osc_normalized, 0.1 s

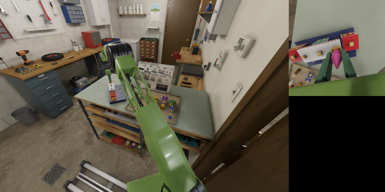R 1045 284 148, 1 1 -100, 100 10 1, 26. Base. Head -14 38. Camera 24 173 691, 76 -20 -61, -25 -97 0

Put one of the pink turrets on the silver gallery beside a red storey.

[-0.006, 0.002, -0.023, 0.000, 0.000, 0.000, 0.97, 0.000, 0.000, 0.000, 0.000, 0.000]
